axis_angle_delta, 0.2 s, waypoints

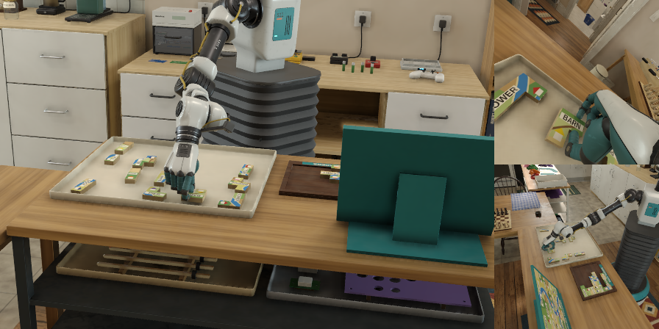R 492 -670 16, 0 0 -100, 68 -73 0, 12, tips 18 27 107, 18 65 108, 6 44 65, -10 41 58, -22 40 53. Base. Camera 1817 -1572 708, -72 60 -35, 63 78 3

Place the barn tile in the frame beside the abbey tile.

position: 0.6 1.2 2.4; rotation: -0.89 -0.31 -0.33 0.1; gripper: 0.0; thumb: 0.1 1.0 -0.5; index: 0.2 -1.2 -0.6; middle: 0.0 0.0 -0.2; ring: 0.0 0.0 -0.1; little: 0.0 0.0 -0.1
base: 0.0 0.0 0.0
